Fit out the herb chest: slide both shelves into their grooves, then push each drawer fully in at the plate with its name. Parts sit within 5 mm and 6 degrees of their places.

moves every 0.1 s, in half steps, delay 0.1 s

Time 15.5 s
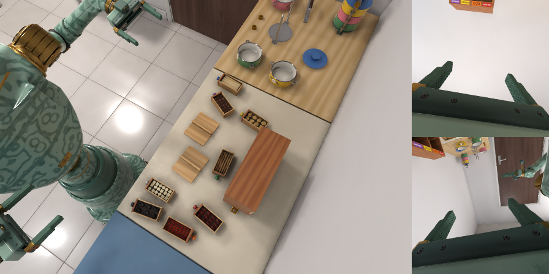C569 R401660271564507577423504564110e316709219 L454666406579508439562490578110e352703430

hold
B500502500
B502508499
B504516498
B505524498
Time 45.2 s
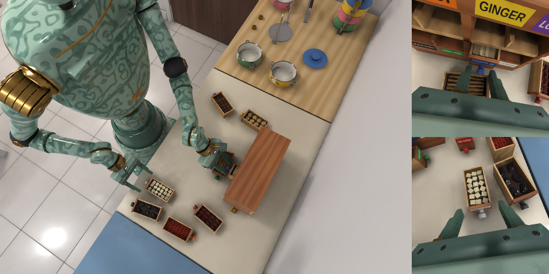C569 R438758300558574466450500414072e335715336 L517755313557575466448500414027e469710402

L505500496
L512500492
L518498490
L522498489
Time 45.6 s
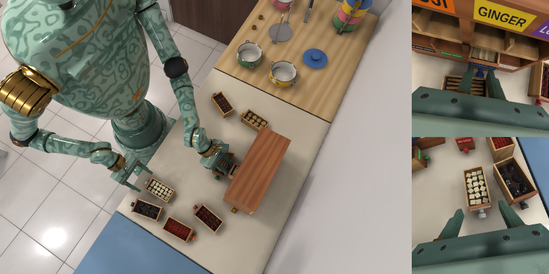C569 R438758300558574466450500414072e335715336 L519755311557575466448500414028e470708401

L523500486
L521498487
L518498490
L513498494
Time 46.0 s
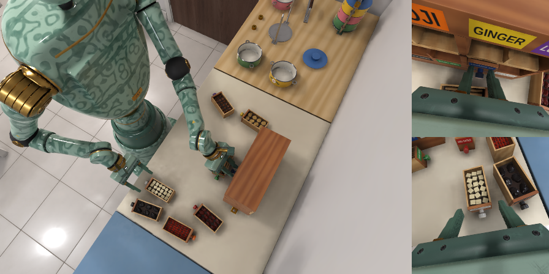C569 R438758300558574466450500414072e335715336 L524755309557575466448500414028e473704397

L509498497
L504500499
hold
hold
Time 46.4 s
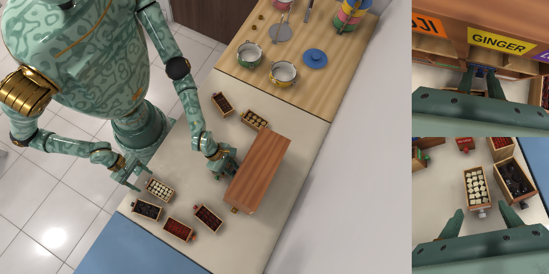C569 R437758300558574466450500414072e335715336 L525755308557575466448500414028e473702395

hold
R504506499 L490496508
R508512499 L478492518499504498500
R512520498 L469494527499516498500
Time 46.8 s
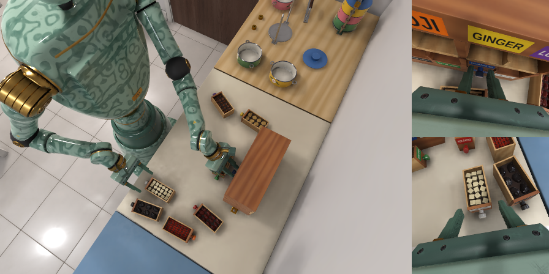C569 R438759300558574466450500414072e335715336 L523754309556575466448500415028e473703396

R514528498501498502500 L468494532497530499540
R515532495 L480500530497544499540e531532580
R513532494 L495504525497552499539
R511524494 L503506522496556499500
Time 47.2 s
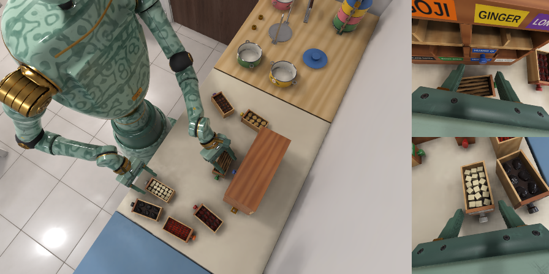C569 R441765299558575467450500413072e338717335 L518754315547574451428500430072e474712410

R505514496500500500460 L504506520496558501500
R502506499500500500460 L503506522497558499500
R502504499500500500460 L502504525497558499500
R500502500500500500490 L502506525496558501500
